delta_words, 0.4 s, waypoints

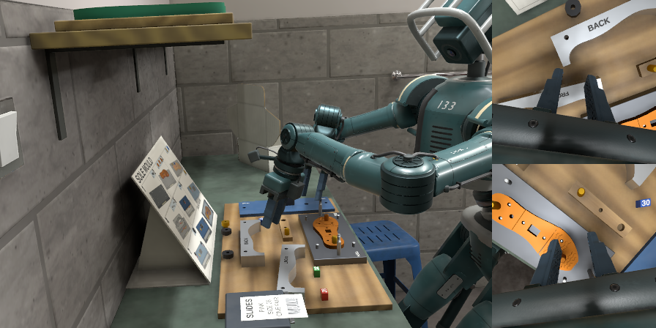R 154 423 1225, -24 96 -16, -78 -10 62, 35. L 39 423 1051, -30 95 9, 56 10 82, 29. Base. Camera 547, -1 26 97, 100 5 0

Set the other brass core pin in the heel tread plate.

R left 31 down 1 away 103 tipaway 4 cw 7 tipleft 2 L right 44 down 46 away 132 tipaway 5 cw 8 tipright 3 B500500500
